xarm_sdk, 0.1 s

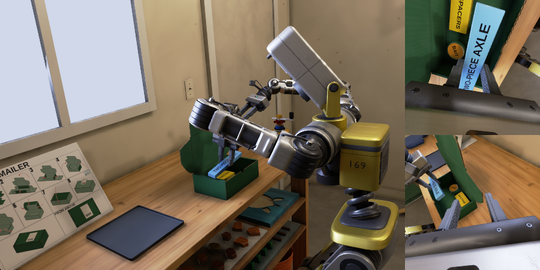R 497 -235 245, 42 74 -53, 88 -48 3, 50. L 436 21 126, 17 1 -99, -99 3 -17, 34. Base. Camera -277 1074 622, 59 -76 -29, -80 -59 -10
right.set_servo_cartesian([496.6, -235.2, 244.6, 176.9, -58.2, 64.0])
right.set_gripper_position(386)
left.set_servo_cartesian([436.0, 21.0, 125.8, -170.4, 0.8, -91.4])
left.set_gripper_position(266)
base.move(0.0, 0.0, 0.0)

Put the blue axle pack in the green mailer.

right.set_servo_cartesian([526.2, -245.1, 202.8, 180.1, -62.5, 56.7])
left.set_servo_cartesian([435.3, -7.9, 98.8, -169.9, 0.2, -91.5])
left.set_gripper_position(251)
base.move(0.0, -0.1, 0.0)
